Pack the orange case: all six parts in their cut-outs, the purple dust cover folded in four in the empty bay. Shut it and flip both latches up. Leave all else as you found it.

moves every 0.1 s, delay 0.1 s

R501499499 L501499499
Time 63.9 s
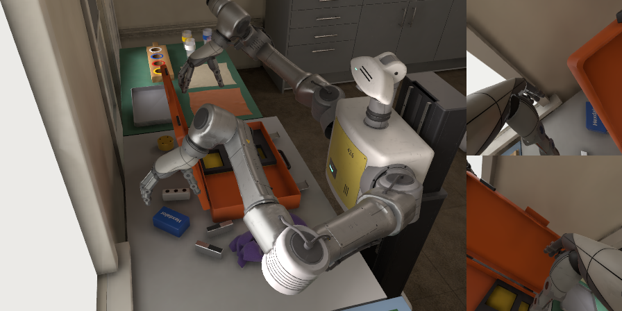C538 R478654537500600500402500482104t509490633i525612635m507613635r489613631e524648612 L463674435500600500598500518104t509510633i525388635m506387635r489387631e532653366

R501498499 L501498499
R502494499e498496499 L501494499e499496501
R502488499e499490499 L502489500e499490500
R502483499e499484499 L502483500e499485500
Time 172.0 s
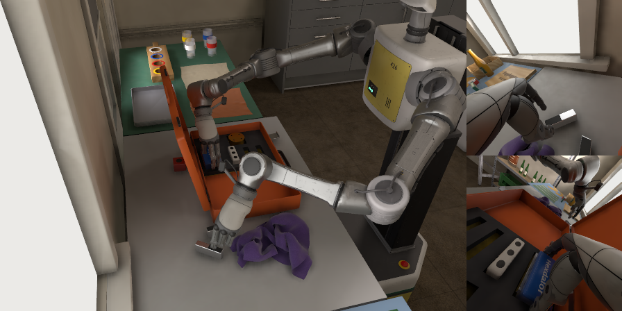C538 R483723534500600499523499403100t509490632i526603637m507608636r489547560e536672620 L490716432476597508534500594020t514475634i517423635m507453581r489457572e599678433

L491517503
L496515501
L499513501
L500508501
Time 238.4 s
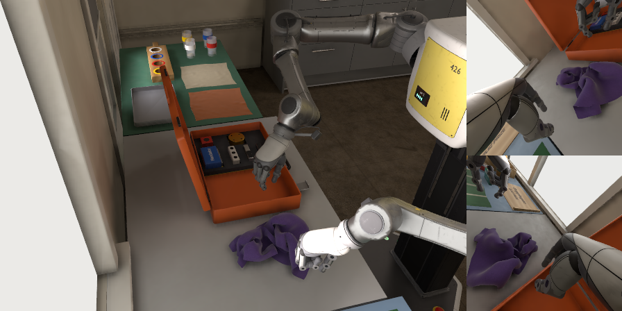C538 R529698469499600500428500431016t515528634i516573635m507547581r489543572e547621574 L550701399500600500598500481016t515472634i516427636m507453580r489457572e654639353

R502500500
R501498501500500500500
hold
hold
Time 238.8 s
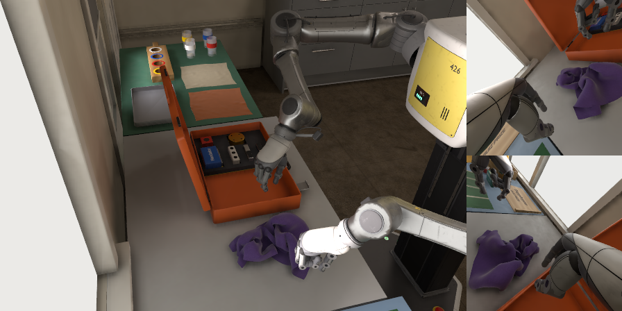C538 R530698468500600500428500430016t515528634i516573635m507547581r489543572e547621572 L550701399500600500598500481016t515472634i516427636m507453580r489457572e654639353

hold
R500499503 L501499502
R499500503
hold
hold
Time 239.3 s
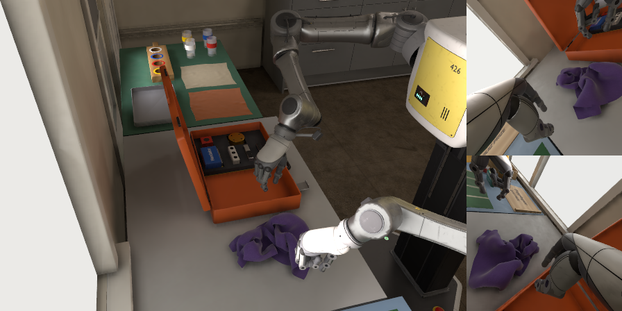C538 R530698469500600500428500430016t515528634i516573635m507547581r489543572e547621573 L550701399500600500598500481016t515472634i516427636m507453580r489457572e654639353

Lt501498500i500501500
L501500503500498500500i500502500
L501501504500495500500
L501502507500490500500
L501503509500486500500
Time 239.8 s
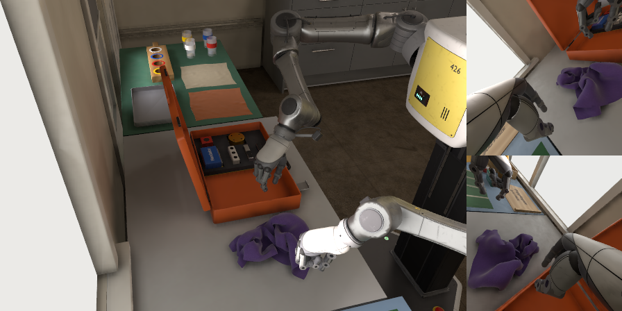C538 R530698469500600500428500430016t515528634i516573635m507547581r489543572e547621572 L550701399500600500599500483014t515471634i517428636m507453580r489457572e653641354

L501505510500483500500
L502505510499482500500
L502505510499482501500
L502505511499482501500
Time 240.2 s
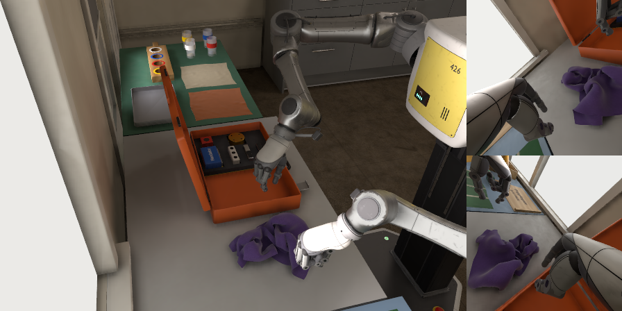C538 R530698469500600500428500430016t515528634i516573635m507547581r489543572e547621573 L551704403500600500600500508013t515470634i517429636m507453580r489457572e651649356

L502506511499482500500
L501506511499482500500
L501506510500482500500
L502505510500482499500
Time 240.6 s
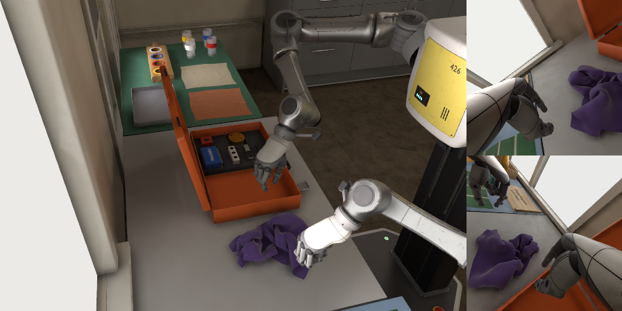C538 R530698469500600500428500430016t515528634i516573635m507547581r489543572e547621572 L551706407499600500594501534013t515470634i517429636m507453580r489457572e647658361

L502505509499482499500
L501505509499482500500e481516516
L501505509499481500500
L501506509499481499500
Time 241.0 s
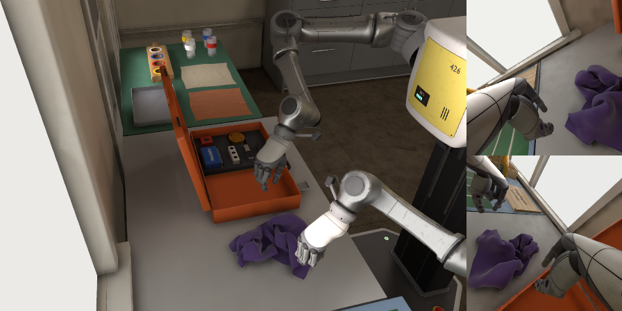C538 R530698469500600500428500430016t515528634i516573635m507547581r489543572e547621572 L551709410500600500584500555013t515470634i517429636m507453580r489457572e641666367

L502514515499482499500
L502523521499483500500
L502525519499486500500
L501522512500490500500
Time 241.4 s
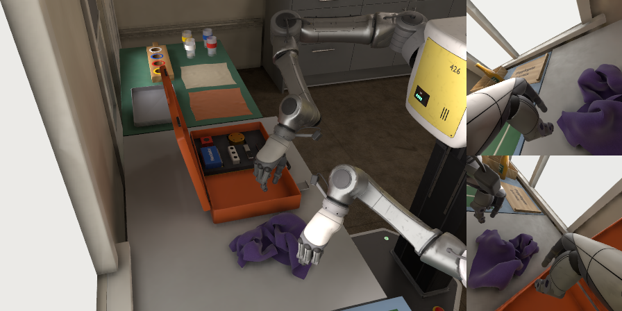C538 R530698469500600500428500430016t515528634i516573635m507547581r489543572e547621572 L552715416500600500563500577013t515470634i517429636m507453580r489457572e634675377

L501519507500495500500e496508510
L502518504
L501517502
L501517501
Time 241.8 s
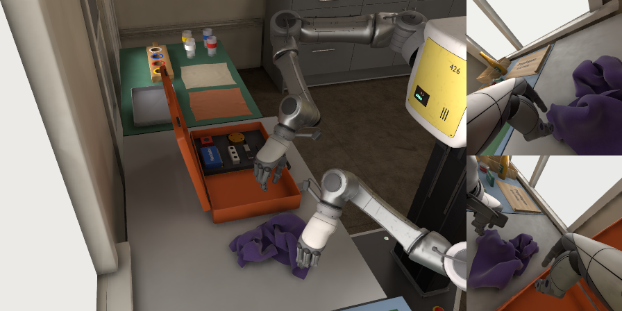C538 R530698469500600500428500430016t515528634i516573635m507547581r489543572e547621572 L552724419500600500556500583013t515470634i517429636m507453580r489457572e633681382

R501499501 L501514501500500500500
L501511500
L501506500
hold
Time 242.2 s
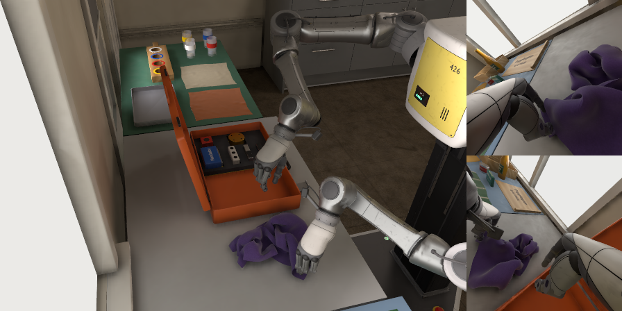C538 R530698469500600500428500430016t515528634i516573635m507547581r489543572e547621573 L552730420500600500556500583013t515470634i517429636m507453580r489457572e634683384

Lt501497500i500504500
Lt501496500i500505500
Li500506500
Lt501495500i501506500
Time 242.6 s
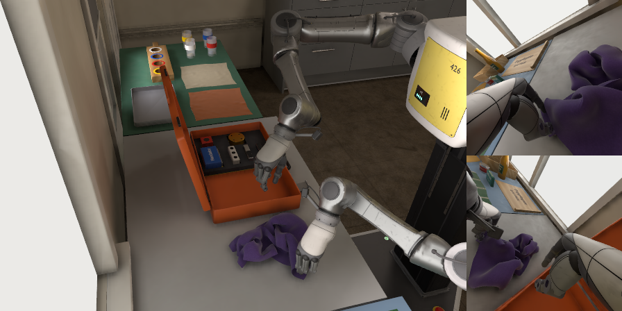C538 R530698469500600500428500430016t515528634i516573635m507547581r489543572e547621572 L552730420500600500556500583012t515470634i517430636m507453580r489457572e634683384

Li501506500
Lt501496500i501506500
Lt501495500i501507500
Lt501495500i501507499
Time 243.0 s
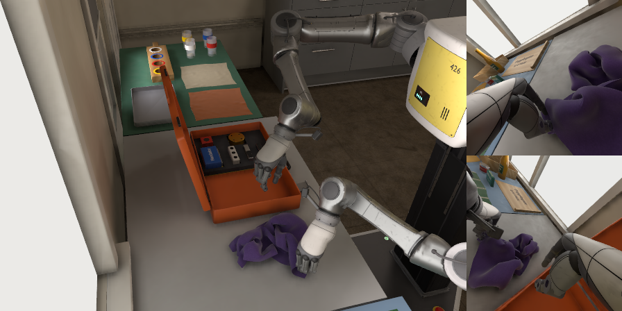C538 R530698469500600500428500430016t515528634i516573635m507547581r489543572e547621572 L552730420500600500556500583005t516466634i517436636m507453580r489457572e634683384

Lt501495500i501507499
Lt501495500i501507499
Lt501495500
Lt500498499i500502499
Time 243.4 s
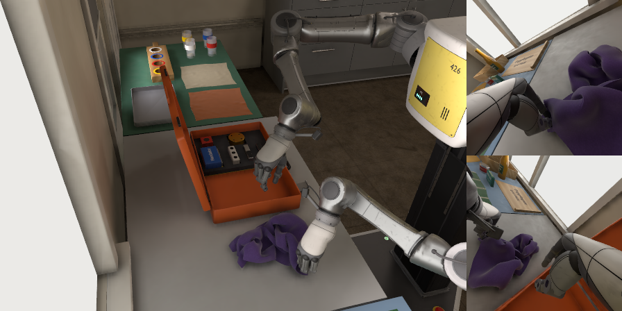C538 R530698469500600500428500430016t515528634i516573635m507547581r489543572e547621572 L552730420500600500556500583000t516462635i518443636m507453580r489457572e634683384

L501504500t502480494i503517493m500500498r500500498
Lt504465484i506532482m500500496r500500497
Lt506454476i509539473r500500497
Lt506456476m500500497r500500497
